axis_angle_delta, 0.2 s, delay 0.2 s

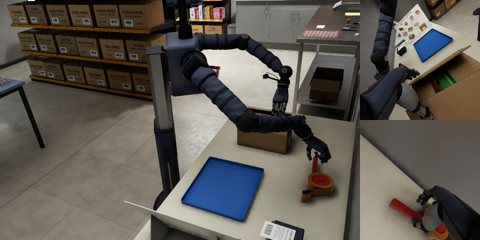R 613 -375 845, 0 0 -100, 89 -45 0, 39, tips 15 20 124, 23 74 125, 6 74 125, -10 40 66, -21 39 60. L 510 -82 960, 0 0 -100, 50 86 0, 96, tips 15 12 123, 21 -106 124, 4 -107 125, -13 -107 122, -28 -104 102. Base. Camera -45 -1505 1786, 2 87 -49, 99 -7 -9

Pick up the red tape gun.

right position: 0.0 0.1 -0.7; gripper: 4.0; thumb: 0.0 0.0 0.0; index: 0.0 0.0 0.0; middle: 0.0 0.0 0.0; ring: 0.0 0.0 0.0; little: 0.1 0.0 0.0
left position: 0.0 0.0 -0.6; gripper: 9.0; thumb: 0.0 -0.8 0.1; index: 0.0 0.9 0.1; middle: 0.0 1.0 0.0; ring: 0.0 0.9 0.0; little: 0.0 0.7 0.4
base: 0.0 0.0 0.0
